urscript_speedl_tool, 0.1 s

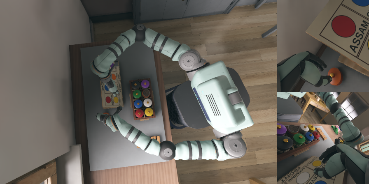R -136 941 150, 0 100 0, 37 0 -93, 24, tips 13 21 104, 18 57 105, 3 57 105. L -210 1034 -3, 0 100 0, 98 0 -19, 24, tips 13 -21 104, 17 -57 105, 3 -58 105. Base. Camera 1105, 0 99 14, 100 0 0

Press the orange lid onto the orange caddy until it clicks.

speedl(in_tool([0.000, 0.000, 0.000, 0.00, 0.00, 0.00]), a=5) # right
rq_move(180) # right
set_thumb([0.000, 0.000, 0.000]) # right
set_index([0.000, 0.000, 0.000]) # right
set_middle([0.000, 0.000, 0.000]) # right
speedl(in_tool([0.000, 0.010, -0.010, 0.00, 0.00, 0.00]), a=5) # left
rq_move(178) # left
set_thumb([0.000, 0.000, 0.000]) # left
set_index([0.000, 0.000, 0.000]) # left
set_middle([0.000, 0.000, 0.000]) # left
set_base([0.000, 0.000, 0.00])
